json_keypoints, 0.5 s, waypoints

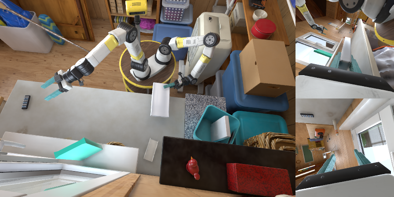R 124 -813 522, -17 -95 -27, 98 -18 0, 72. L 373 -111 114, -31 -95 6, -14 -1 -99, 30. Camera 762 -603 1310, -31 24 -92, 62 79 0
{"right": {"points": [144.7, -699.3, 554.1, 79.0, -804.8, 521.7, 169.3, -821.1, 521.4]}, "left": {"points": [410.2, 2.9, 107.3, 369.6, -111.3, 89.6, 376.7, -110.7, 138.7]}}

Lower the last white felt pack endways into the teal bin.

{"right": {"points": [144.6, -699.4, 554.2, 78.8, -804.9, 521.6, 169.1, -821.2, 521.4]}, "left": {"points": [449.3, 0.0, 271.6, 433.9, -118.9, 282.5, 446.0, -117.3, 298.4]}}
